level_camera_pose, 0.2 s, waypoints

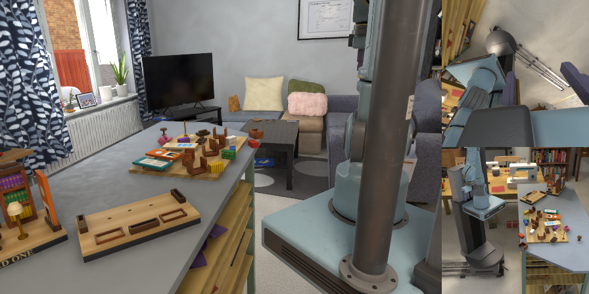R 422 77 939, 0 100 0, 84 0 54, 68. Camera 393, -1 32 95, 100 4 0
R605519485500600500584500554068

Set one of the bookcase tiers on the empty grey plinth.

R592520483500600500584500554068
